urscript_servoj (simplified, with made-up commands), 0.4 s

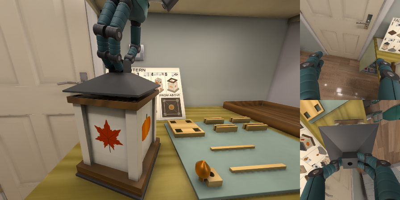R joints 127 43 -88 98 -64 67 96, 425 61 239, 8 26 -96, -96 29 0, 28, tips 0 -23 145, 12 22 146, -12 22 146. L joints -7 71 73 138 -98 100 -53, 318 472 316, 75 15 -64, 21 -98 1, 126, tips 0 75 145, 12 -74 147, -12 -74 147. Torso joints 466. Base. Head 0 14. Camera 201 0 215, 97 0 -24, 0 -100 0
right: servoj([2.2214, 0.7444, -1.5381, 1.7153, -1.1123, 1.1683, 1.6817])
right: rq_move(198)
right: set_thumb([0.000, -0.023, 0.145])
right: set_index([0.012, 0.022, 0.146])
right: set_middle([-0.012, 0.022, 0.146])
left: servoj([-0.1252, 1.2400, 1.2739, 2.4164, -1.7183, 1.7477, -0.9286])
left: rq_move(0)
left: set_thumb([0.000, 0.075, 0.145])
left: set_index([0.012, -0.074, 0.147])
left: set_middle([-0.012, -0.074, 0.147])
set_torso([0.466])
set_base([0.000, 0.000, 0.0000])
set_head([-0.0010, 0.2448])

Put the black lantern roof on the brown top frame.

right: servoj([2.2086, 0.7391, -1.5479, 1.7250, -1.1303, 1.1496, 1.6904])
right: rq_move(228)
right: set_thumb([0.000, 0.004, 0.132])
right: set_index([0.012, 0.001, 0.138])
right: set_middle([-0.012, 0.000, 0.138])
set_base([0.000, 0.000, -0.0001])
